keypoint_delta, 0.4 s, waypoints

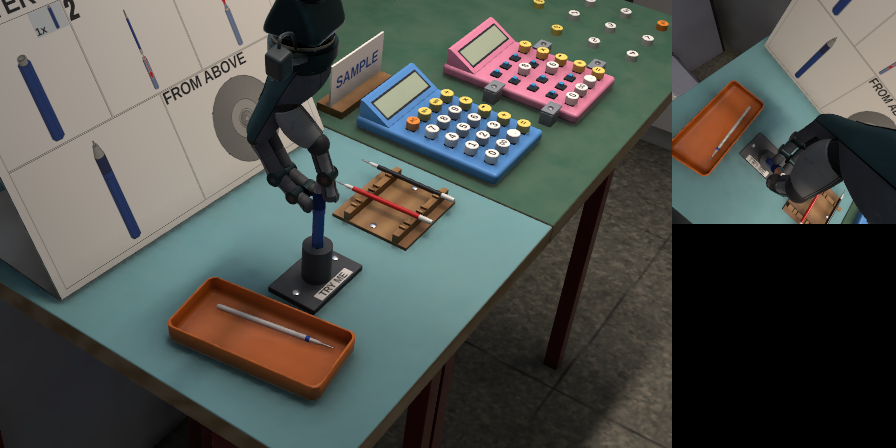R 13 619 808, 51 80 -33, -67 60 43, 9, tips 15 33 124, 22 61 126, 4 53 124. Camera 735, 3 63 78, 100 -5 0

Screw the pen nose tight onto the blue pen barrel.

R523501523446504455468493456t502519493i499483494m500496498
